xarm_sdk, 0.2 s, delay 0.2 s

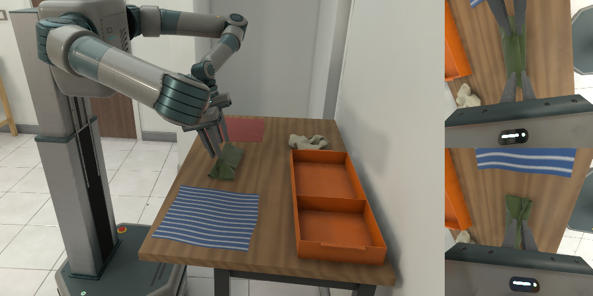R 463 -68 69, 32 14 -94, -94 13 -30, 14. L 474 48 70, 30 -14 -94, -95 6 -31, 14. Base. Camera 639 -1117 625, -13 88 -45, 99 14 -1
right.set_servo_cartesian([462.7, -67.9, 69.2, -162.0, 9.9, -94.4])
right.set_gripper_position(92)
left.set_servo_cartesian([474.3, 48.2, 70.3, -161.9, -6.8, -95.6])
left.set_gripper_position(91)
base.move(0.0, 0.0, 0.0)

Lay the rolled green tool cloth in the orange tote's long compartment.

right.set_servo_cartesian([479.6, -64.9, 70.9, -173.7, 11.2, -95.2])
left.set_servo_cartesian([489.7, 36.5, 72.3, -173.4, -10.0, -95.8])
base.move(0.0, 0.2, 0.0)
